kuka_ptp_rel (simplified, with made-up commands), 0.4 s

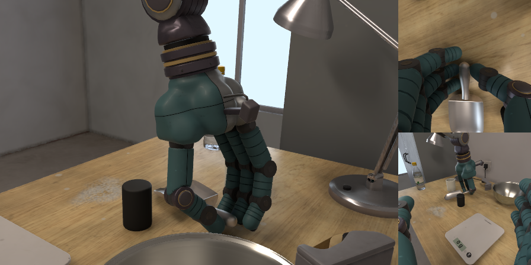R joints 39 48 3 121 92 68 -91, 670 -174 260, 65 76 -7, 76 -65 -3, 202, tips 0 -119 232, 37 116 235, 0 116 235, -37 116 235. L joints -10 87 -41 35 20 48 65, 1018 184 39, 26 7 -96, -36 -92 -16, 19, tips 0 25 231, 37 -17 233, 0 -23 235, -37 -20 234. Torso joints 259. Camera 1271 -297 340, -52 80 -29, 83 55 3

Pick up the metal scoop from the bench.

L: PTP_REL {A1 0.06, A2 0.05, A3 0.00, A4 -0.13, A5 -0.01, A6 0.05, A7 0.01}
L: GRIP(25.9)
L: SET_thumb({thumb_x 0.0, thumb_y 4.9, thumb_z 0.7})
L: SET_index({index_x 0.0, index_y -3.6, index_z 0.0})
L: SET_middle({middle_x 0.0, middle_y -6.7, middle_z 0.9})
L: SET_ring({ring_x 0.0, ring_y -3.9, ring_z 0.1})
